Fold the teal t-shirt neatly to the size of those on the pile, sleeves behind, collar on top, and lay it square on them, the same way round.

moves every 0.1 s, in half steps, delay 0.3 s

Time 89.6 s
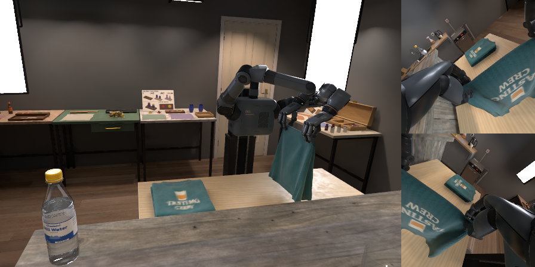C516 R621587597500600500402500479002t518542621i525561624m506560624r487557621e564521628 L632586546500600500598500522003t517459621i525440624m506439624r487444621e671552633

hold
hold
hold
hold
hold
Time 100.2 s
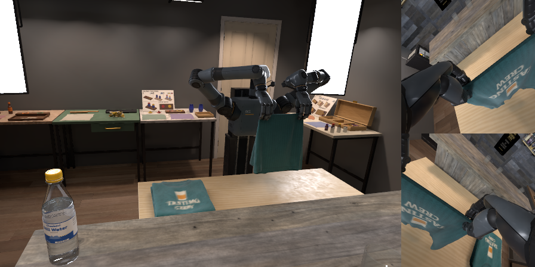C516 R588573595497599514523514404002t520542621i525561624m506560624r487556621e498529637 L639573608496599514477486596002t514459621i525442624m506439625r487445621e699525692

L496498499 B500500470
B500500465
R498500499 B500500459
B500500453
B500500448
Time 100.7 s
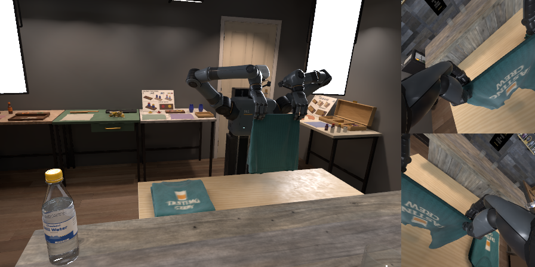C516 R578573596498599514514514402002t520542621i525561624m506560624r487556621e492529645 L630573603498599514486486598002t514459621i525442624m506439625r487445621e697525682

R497500501 B500500444
L497500501 B500500439
B500500434
B500500430
R499498502 B500500427
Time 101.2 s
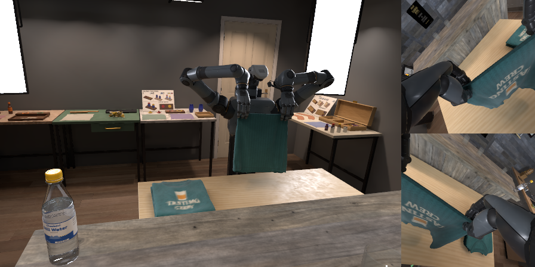C516 R556573600501599514494514401002t519542621i525561624m506560624r487556621e481530666 L608573597501599514506486599002t514459622i525442624m506439625r487445621e690525661

B500500423
B500500420
B500500417
B500500416
B500500414
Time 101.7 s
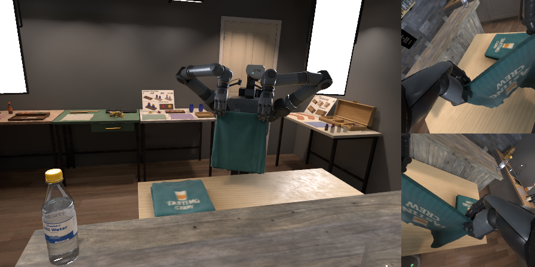C516 R525573615505599513464514408002t519542621i525561624m506560624r487556621e474530697 L574573596505599514535486592002t515459622i525442624m506439625r487445621e673525635

Ri498480492 B500500413
Rm500491496 B500500413
B500500413
R499500502r500498500 B500500415
Rt503526487 B500500416
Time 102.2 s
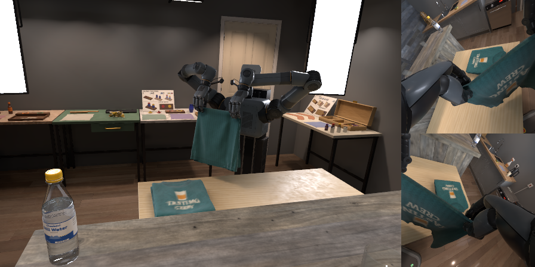C516 R502573637509599511439514422002t518542621i525560625m506560624r487557621e477530733 L543573605509599512560486578002t515459622i525441624m506439625r487446621e646525612

B500500417
B500500420
B500500423
B500500426
B500500429
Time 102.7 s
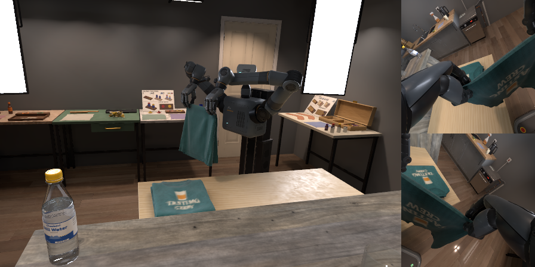C516 R484573670512599508417514446002t517542621i525560625m506560624r487557622e491530766 L512573626512599508583486554002t516459622i525441624m506439625r487446621e614525598

B500500434
Li498519492 B500500439
R501498498 B500500443
B500500448
B500500454
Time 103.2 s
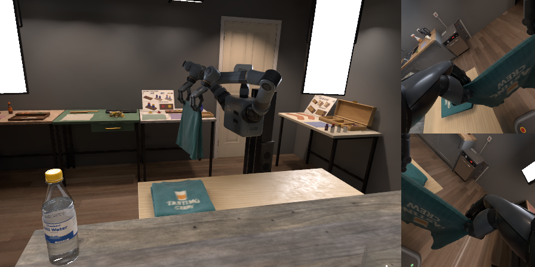C516 R478573695513599505407514467002t517542621i525560625m506560624r487557622e510530789 L496573645514599505593486533003t516459622i525441624m506439625r487446621e586525595

B500500460
B500500465
L501500498 B500500472
R501500498 B500500478
B500500485
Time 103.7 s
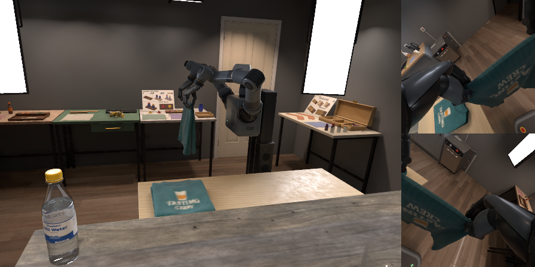C516 R478573715514599502402514484002t516542621i525560625m506560624r487557622e525530801 L486573663514599502598486516003t516459622i525441624m506439625r487446621e567525597

R501500496 L501498496 B500500491
Lm500511495 B501500497
B505500500
R500498500 B513500500
B521500501
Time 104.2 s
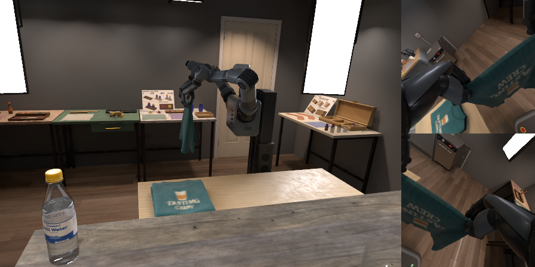C516 R478573719514599502402514488002t516542621i525560625m506560624r487557622e530529804 L485573667514599502598486512003t517459622i525441624m506439625r487446621e562525598

L492504499500500500500 B529500501
L492504499 B537500501
B544500500
B550500501
B556500501
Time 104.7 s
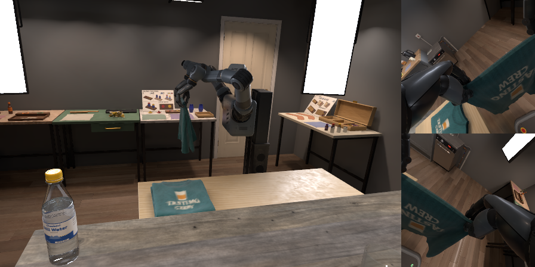C516 R466573717514599502402514488002t516542621i525560625m506560624r487557622e517529802 L473573665514599502598486512003t517459622i525441624m506439625r487446621e550526596

B561500501
B565500500
B567500501
B570500501
B571500501
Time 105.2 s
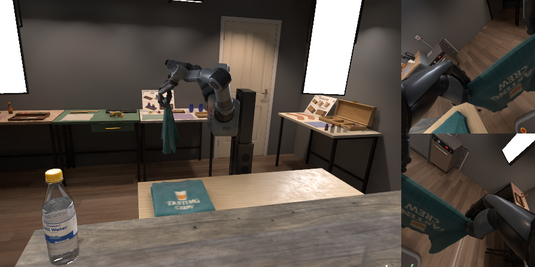C516 R432573712514599502402514488002t516542621i525560625m506560624r487557622e486529798 L438573660514599502598486513003t517459622i525441624m506439625r487446621e519525592

B571500501
B571500501
B568500500
B566500500
B562500501
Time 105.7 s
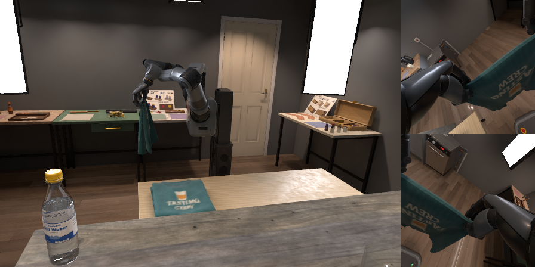C516 R393573707514599502402514488002t516542621i525560625m506560624r487557622e448529793 L400573655514599502598486513003t517459622i525441624m506439625r487446621e482525587

B559500501
B553500501
B546500500
B540500500
B532500500
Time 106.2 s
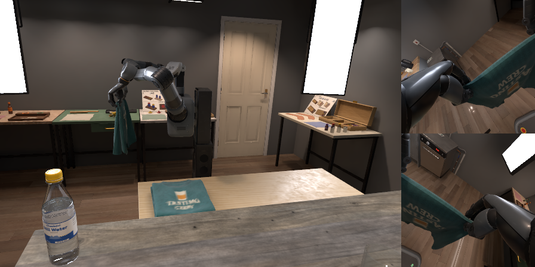C516 R364573703514599502402514487002t516542621i525560625m506560624r487557622e415529788 L371573651514599502598486513003t517459622i525441624m506439625r487446621e449525583

B525500500
B517500500
B509500500
B502500502
B499500506
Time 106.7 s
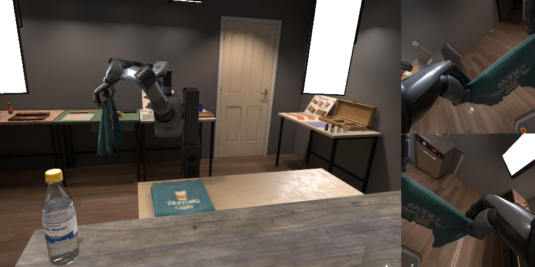C516 R348573700514599502402514487002t516542621i525560625m506560624r487557622e399529786 L355573648514599502598486513003t517459622i525441624m506439625r487446621e433525581

B499500513
B500500521
B500500528
B500500534
R501500498 B500500539
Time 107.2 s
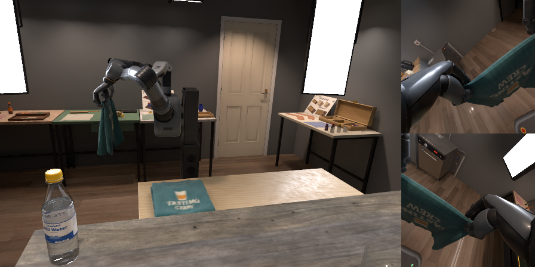C516 R348573696514599502402514483002t516542621i525560625m506560624r487557622e395529784 L357573644514599503597486517003t517459622i525441624m506439625r487446621e436525580

L504498499 B500500544
R503498499 B500500549
R501498498500498500500 B500500555
L499500497 B500500560
R501500498 B500500565
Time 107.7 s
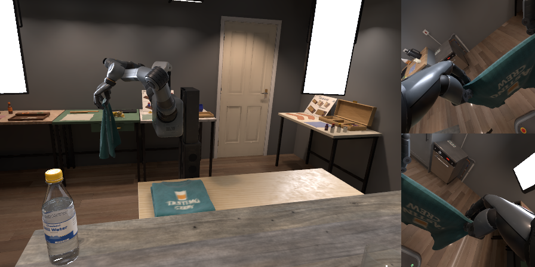C516 R348573680513599504406514469002t517542621i525560625m506560624r487557622e382529773 L364573630513599505594486531003t516459622i525441624m506439625r487446621e453526578

B500500569
L504498499 B500500574
B500500577
B500500579
B500500581
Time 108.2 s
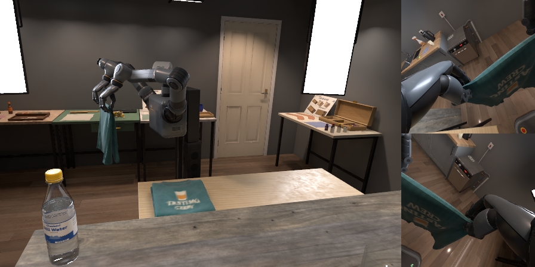C516 R355573650512599508418514444002t517542621i525560625m506560624r487557622e363529752 L384573606511599508582486556002t516459622i525441624m506439625r487446621e481526580

B500500584
B500500585
B500500586
Ri498480492 B500500587
B500500587
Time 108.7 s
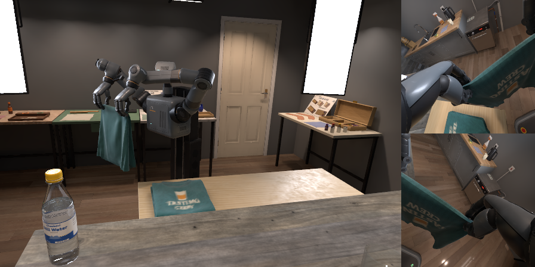C516 R369573623509599511437514424002t518542621i525560625m506560624r487557622e348529720 L409573589509599511564486576002t515459622i525441624m506439625r487446621e513526592

Rm500490497 B500500586
Rm500490496 B500500585
Rr500497499 B500500583
Rt503527486i498479491 B500500581
Rm500490496 B500500578
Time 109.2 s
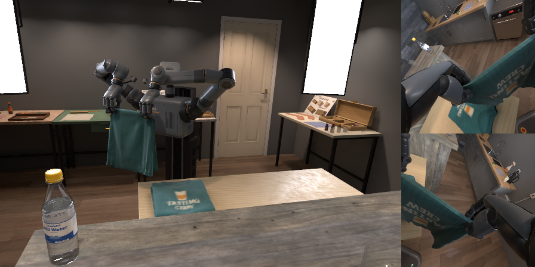C516 R398573596505599513467514407002t518542621i525560625m506560624r487556622e344529684 L447573578504599513534486593002t515459622i525442624m506439625r487446621e541526614

B500500574
B500500571
Lr500501500 B500500567
B500500562
B500500557
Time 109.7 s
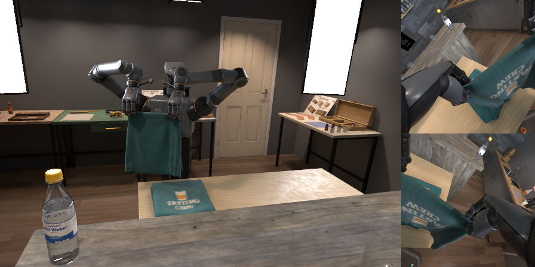C516 R426573583501599514494514401001t519542621i525560625m506559624r487555621e350529651 L478573579501599514506486599002t514459621i525442624m506439625r487446621e559526640

B500500552
L498500499 B500500546
B500500541
B500500535
B500500529
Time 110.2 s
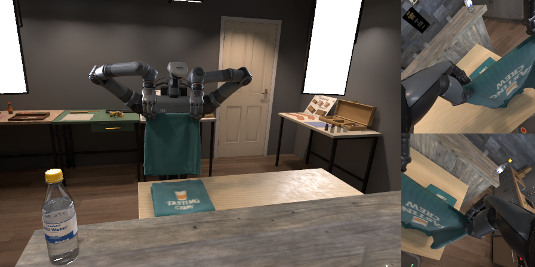C516 R448573579498599514514514402001t519542621i525560625m506559624r487555621e360529630 L499573585498599514487486598002t514459621i525442624m506439625r487446621e566526662

R497500501 B500500522
L497498501 B500500516
R496498499 B500500509
hold
R498500499 L498500499
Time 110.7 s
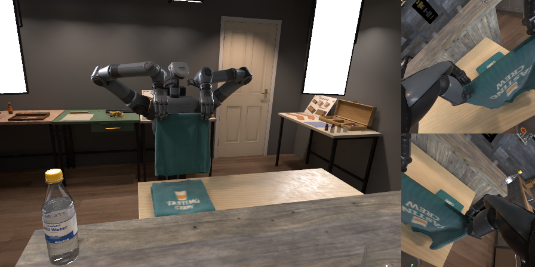C516 R457573578497599514522514404001t519542621i525560625m506559624r487555621e367529620 L508573589497599514478486597002t514459621i525442624m506439625r487446621e568526673

hold
hold
hold
hold
hold
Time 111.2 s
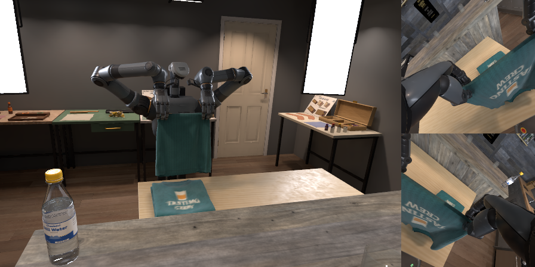C516 R457573578497599514523514404001t519542621i525560625m506559624r487555621e367530620 L508573590497599514478486596002t514459621i525442624m506439625r487446621e568525674

hold
hold
hold
hold
hold
hold
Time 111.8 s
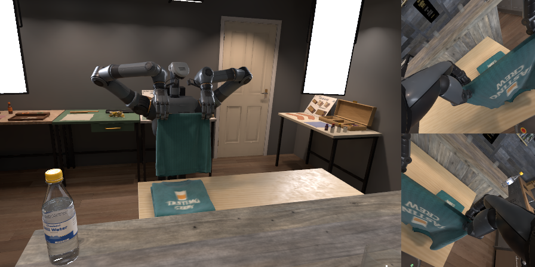C516 R457573578497599514523514404001t519542621i525560625m506559624r487555621e367530620 L508573590497599514478486596002t514459621i525442624m506439625r487446621e568526674

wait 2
R496500505 L496500505
R489500509 L488500511
R480500514 L482500517
R477500518 L476500519
R476504519 L475502519
R475504519 L476506519
R477506518 L479508518500498500500e498500493
R480508516 L479508518e501502490
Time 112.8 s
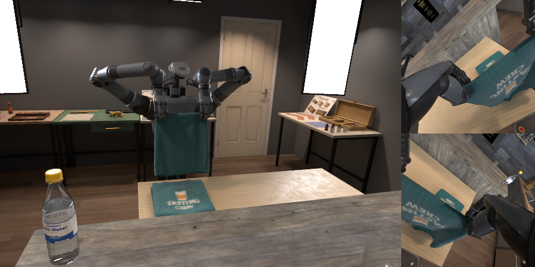C516 R453573581497599514523514404001t519542621i525560625m506559624r487555621e362532623 L504573593497599513478486597002t514459621i525442624m506439625r487446621e567524674

R482508515 L484508516
R485510514 L487510514
R489510513 L487512513
R490514511 L490512511
R492518510 L492518510502500501500
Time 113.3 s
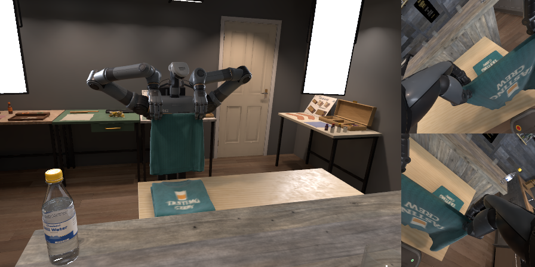C516 R447576586497599514523514404001t519542621i525560625m506559624r487555621e357536626 L498576598497599513477486596002t514459621i525442624m506439625r487446621e567524673

R493524508502500501500 L495522509
R496526507 L496528507502500501500e493494502
R496528505502500501500 L494530506502500501500e446444547
R498528499502500501500 L495528502504500501500e421426560
R497526497502500501500 L499522496e444454534
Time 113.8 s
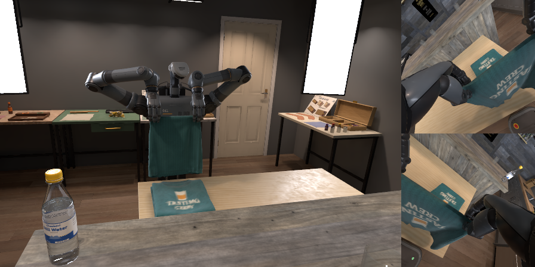C516 R445581589497599514523515404001t519542621i525560625m506559624r487555621e354539627 L496582601496599514477485596002t514459621i525442624m506439625r487446621e566523672

R501526484502500501500 L506524483e486492491
R511526468 L513526468502500501500e511512461
R515526456504498501500 L515526456e517520449
R514526454 L514526454502500501500e518522447
R509526455502500501500 L510526457502500501500e515524448
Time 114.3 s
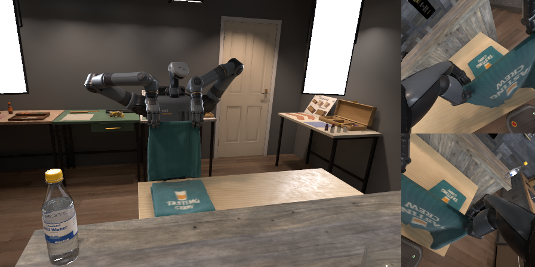C516 R445589586496599516523517404001t519542621i525560625m506559624r487555621e355539625 L496589598496599517477483596002t514459621i525442624m506439625r487446621e557515676

R508526458 L507524460e514524454
R506526464502500501500 L507524462502500501500e508520458
R507524467502500501500 L507526467e501512466
R508526469503500499500 L508526469501500503500e495506471
R508526471503500499500 L508526471503498503500e491502476
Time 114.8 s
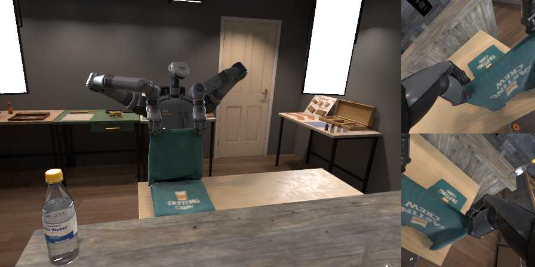C516 R448596574495598519523520405001t519542621i525560625m506559624r487555621e361538619 L499596586496598519477480595002t514459622i525442624m506439625r487446621e560520663

R507526473502500501500 L508524471m500512495
R506524470502500501500 L507526473502500501500
R508526471502500501500e519496481 L507526473502500501500
R508526471502500501500e521496482 L508526471502500501500
R508526471504500501500 L508526471504500501500
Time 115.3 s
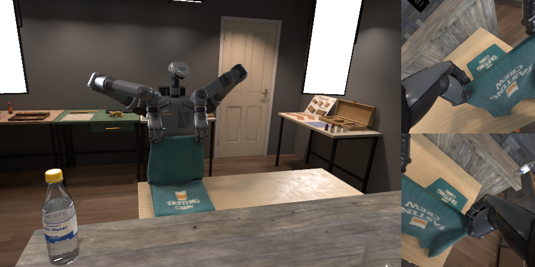C516 R450603566494597522523522405001t519542621i525560625m506559624r487555621e365538613 L501603578495597522477478595002t514459622i524442624m506439625r487446621e558522655

R507528473 L507526473
R506526470503500499500 L506526470502500501500
R506526470503500499500 L506528470502500501500
R506528470502500501500 L506528470502500501500
R508530469502500501500 L508528469502500501500
